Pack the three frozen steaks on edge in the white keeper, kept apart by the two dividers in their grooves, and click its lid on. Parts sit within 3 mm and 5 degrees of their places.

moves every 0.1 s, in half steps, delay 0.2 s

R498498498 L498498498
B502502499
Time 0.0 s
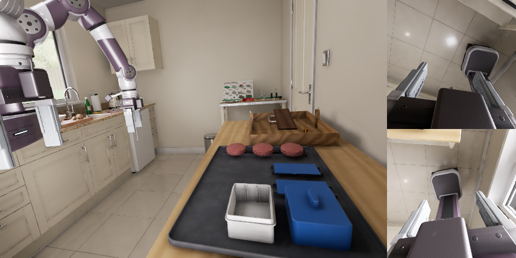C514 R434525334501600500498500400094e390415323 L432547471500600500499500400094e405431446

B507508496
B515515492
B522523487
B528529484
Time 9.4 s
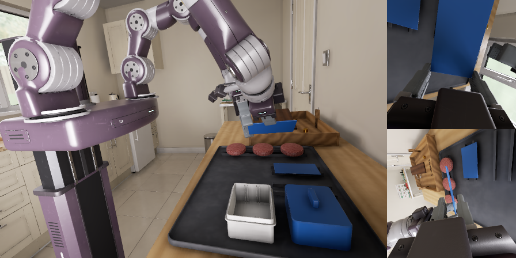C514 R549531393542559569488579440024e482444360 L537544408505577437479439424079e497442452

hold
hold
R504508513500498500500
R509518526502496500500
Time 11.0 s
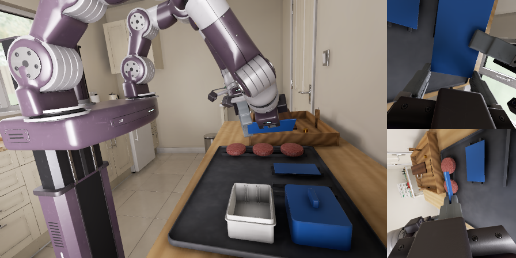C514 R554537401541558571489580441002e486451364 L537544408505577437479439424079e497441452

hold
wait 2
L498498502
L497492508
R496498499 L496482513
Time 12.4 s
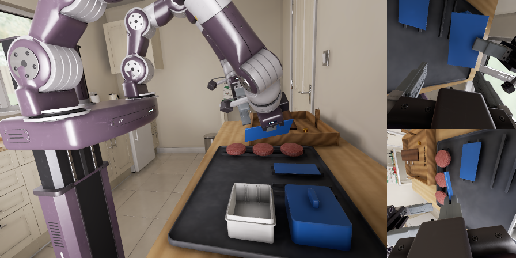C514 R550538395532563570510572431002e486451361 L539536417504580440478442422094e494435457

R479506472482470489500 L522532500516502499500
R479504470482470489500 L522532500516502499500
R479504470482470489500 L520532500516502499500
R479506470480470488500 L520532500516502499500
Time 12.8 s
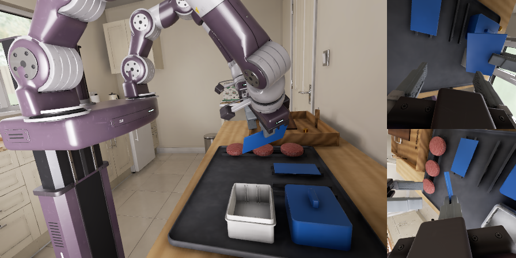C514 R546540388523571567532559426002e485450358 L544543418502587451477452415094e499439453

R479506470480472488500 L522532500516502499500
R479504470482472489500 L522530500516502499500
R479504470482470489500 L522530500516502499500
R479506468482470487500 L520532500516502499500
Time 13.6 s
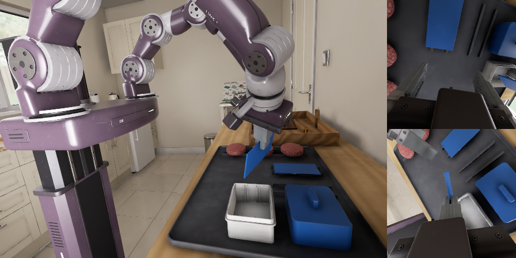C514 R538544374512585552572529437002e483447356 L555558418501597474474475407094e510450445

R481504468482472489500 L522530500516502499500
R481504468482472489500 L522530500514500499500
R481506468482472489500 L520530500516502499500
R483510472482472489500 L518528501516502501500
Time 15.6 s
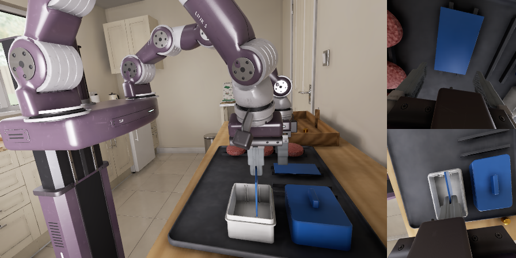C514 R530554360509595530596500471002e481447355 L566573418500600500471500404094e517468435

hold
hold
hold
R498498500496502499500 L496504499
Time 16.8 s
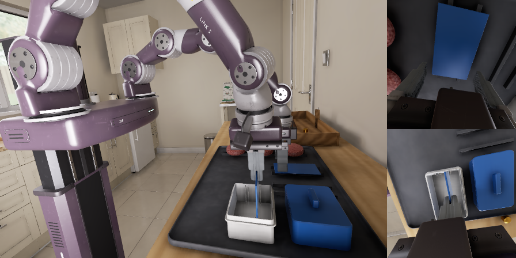C514 R531557361508597522595499470002e482448357 L565579418500600500471500404094e518473435

R498534502498500500500 L498512500
R498526502 L498506502
R496516501 L498504502
R496506499
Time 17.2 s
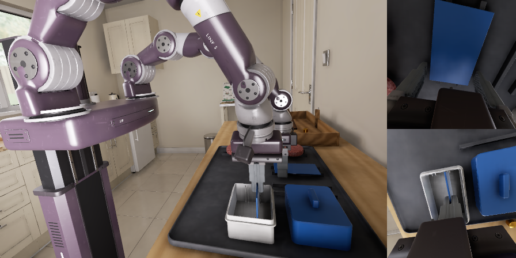C514 R531565361507598519595500470002e486454358 L566583418500600500471500404094e519477435

hold
R498498502
R498498502500500500510 L498498500500500500460
L498498500500500500460
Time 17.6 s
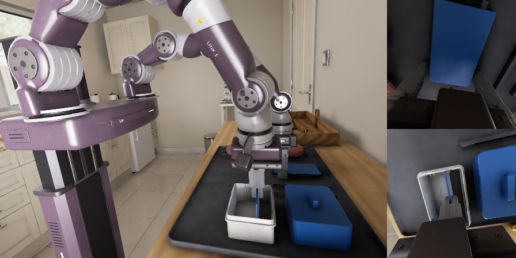C514 R531568361507598519595499469002e486455358 L566584418500600500471500404094e519477435

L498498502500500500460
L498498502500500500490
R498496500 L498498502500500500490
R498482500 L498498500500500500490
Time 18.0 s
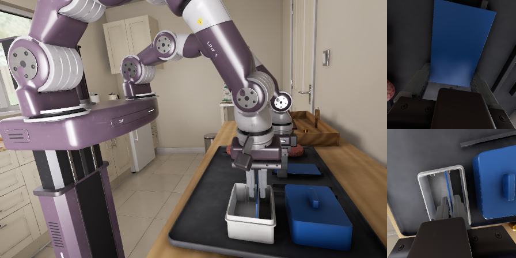C514 R531568361507598519595499469012e486455358 L566584418500600500471500404079e519477435

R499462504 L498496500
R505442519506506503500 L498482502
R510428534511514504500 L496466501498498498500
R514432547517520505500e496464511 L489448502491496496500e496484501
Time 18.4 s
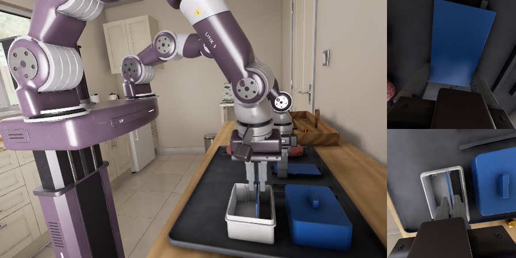C514 R531562362507598519595500469012e485452358 L566583418500600501471500404079e519477435

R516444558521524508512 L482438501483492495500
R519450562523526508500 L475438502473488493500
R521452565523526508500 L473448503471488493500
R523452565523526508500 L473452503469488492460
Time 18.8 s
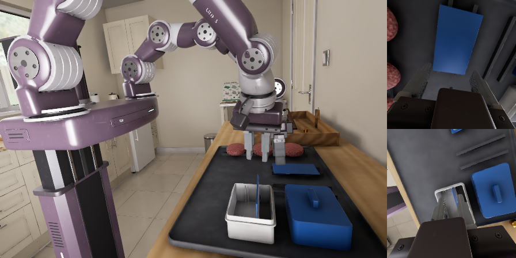C514 R534548373506595531589509455024e483445361 L563572418504600491475492403080e515468438

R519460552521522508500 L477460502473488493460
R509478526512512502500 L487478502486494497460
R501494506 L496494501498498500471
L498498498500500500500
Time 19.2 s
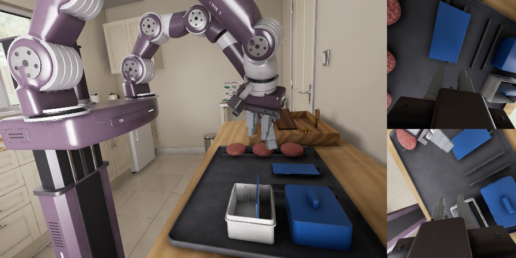C514 R539539385507590544579521443024e483442364 L558563418511595472483474405015e508456445

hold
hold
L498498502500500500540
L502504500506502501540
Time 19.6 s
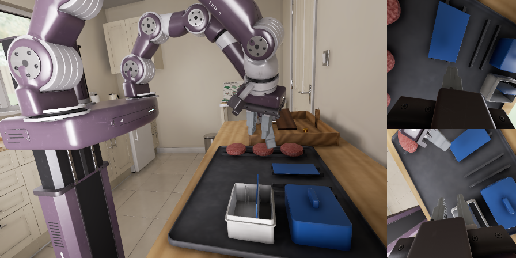C514 R539539385508589544579522442024e483442364 L558563418511595471483473405000e508455446

L506512499511504504540
L511520496519508506540
L517526497525510507540
L516528499525510509526
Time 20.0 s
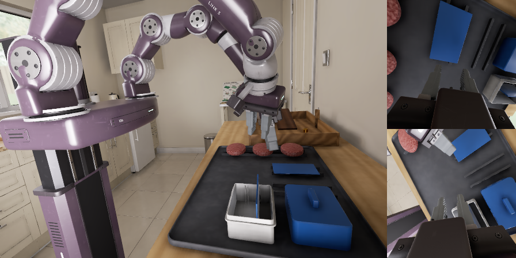C514 R539539385508589544579521442024e483442364 L559565418508597477481479404054e510456444

L516526501525508509500
L512518500519508506500
L508512499514506503500
hold
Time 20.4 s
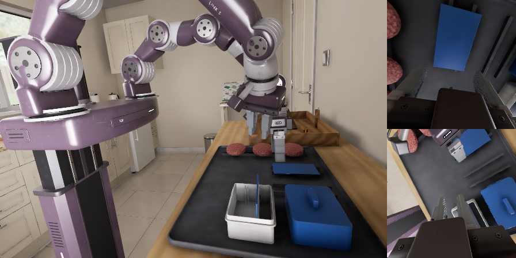C514 R539539385508589544579521442024e483442364 L564571418501600495475496403094e515465438

L498500500502500498500
hold
hold
L498508502
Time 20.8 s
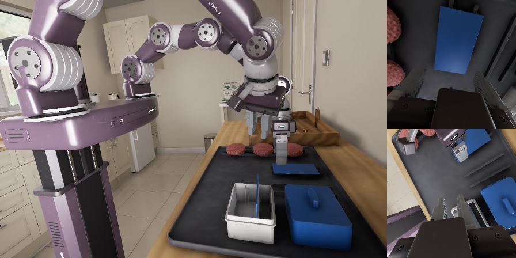C514 R539539385508589544579521442024e483442364 L564572418500600500473500404094e516469436

L498520502
L500530500
L500534500500500500500
L498532500
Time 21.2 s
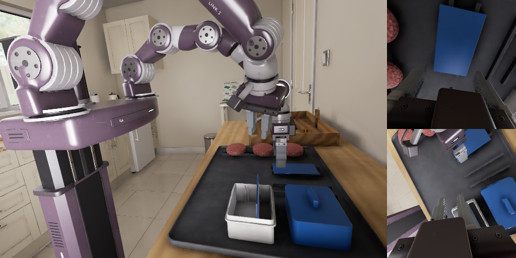C514 R539539385508589544579521442024e483442364 L564576418500600500473500404094e516470435

L498526500
L496518499
L498510500
hold
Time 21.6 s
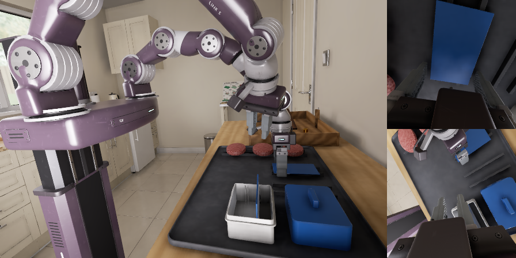C514 R539539385508589544579521442024e483442364 L565583418500600500473500404094e517477435

hold
L498498502500500500460
L498498502500500500460
L498498502500500500460
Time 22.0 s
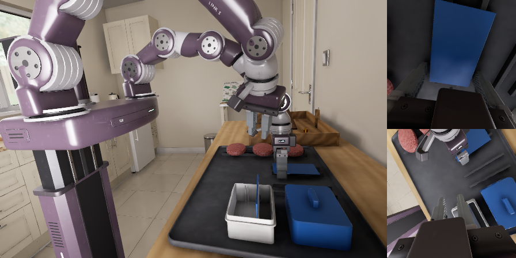C514 R539539385508589544579521442024e483442364 L565584418500600500473500404094e517478435

L498496500500500500490
R498498502 L498494500500500500490
R502492511504504501500 L498482500500500500490
R508484524510508502500 L495466503498498498500
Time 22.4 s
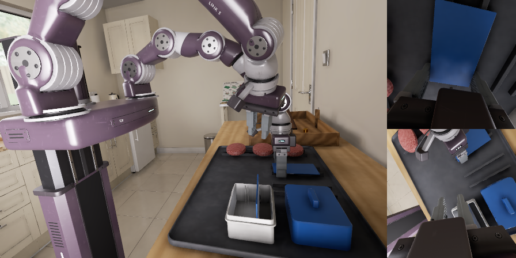C514 R539539385508589544579521442024e483442364 L565584418500600500473500404079e517478435

R513476541515512505500 L490444510491496496500
R517470552519516506500 L486426520483494493500
R519466560521518506500 L481422527475490491500
R521464565523520506500 L478426533470488488500
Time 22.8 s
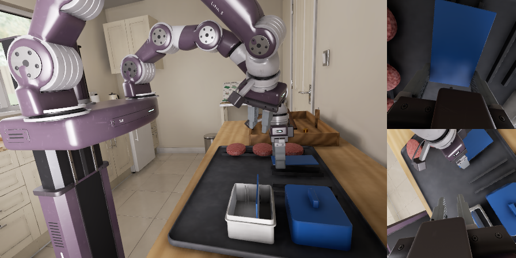C514 R542536391509585551574529439024e483442365 L564575419502600495475496403079e516470437

R523462563525520507500 L477430534470488488500
R523462561525520507500 L477430534470488488500
R525462562526522505500 L479430535470488488500
R525460564526522505500 L479428535468486486500
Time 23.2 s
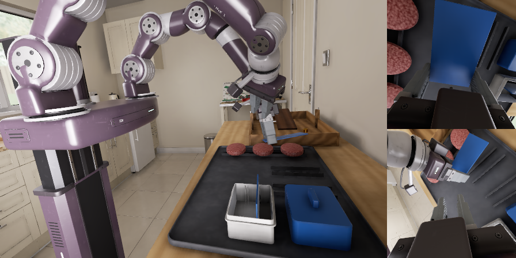C514 R547528405513576564563543435024e484443369 L559559426513596474482477404079e508452448

R523460561525520507500 L477428534468486486500
R521462561525520507500 L477428534470488488500
R524462559524520504500 L478428533470490488500
R524464555524520504500 L480432531470490486500
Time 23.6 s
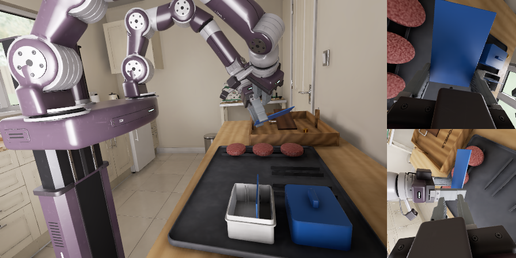C514 R552520419520564574550558436024e484443372 L555543434526585454488456411079e496443459

R519472542520516504500 L483446525476490489500
R511480528514510503500 L487462516483494493500
R506488513508506501500 L495480507
L498492500498500500500
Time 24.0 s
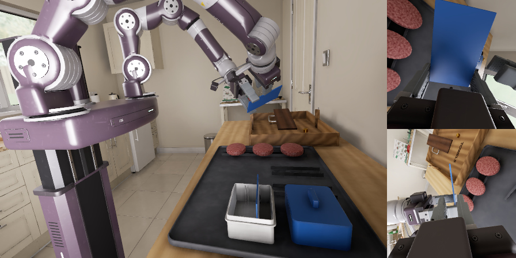C514 R557513430528553580540569440024e485444377 L551530440537572441490440421079e484438467

hold
hold
hold
hold
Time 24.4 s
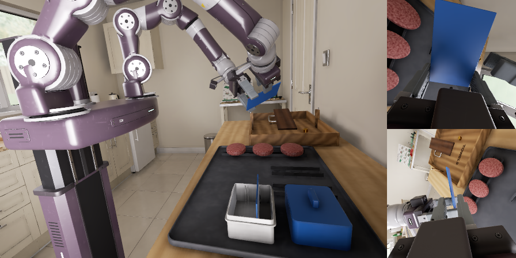C514 R558512431529551581538571441024e485444377 L551529440537571440490438422079e483437468

R496496497
L494498497
R496498497
hold
hold
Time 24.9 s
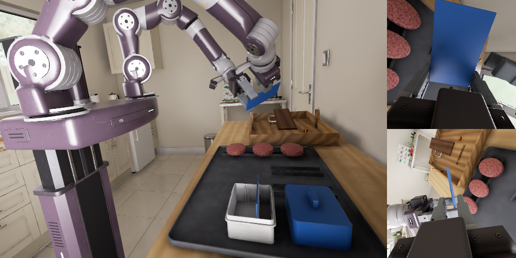C514 R558512431529551581539571441024e484444377 L550529440537571440490438422079e483437468

R502506511
R506514523
R509518530
R509518528500500500500
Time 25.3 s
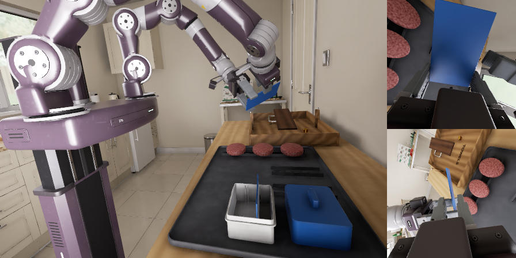C514 R558513433529552581539571441024e485445378 L550529440537571440490438422079e483437467

R506514523
R503508515
R499504506
hold
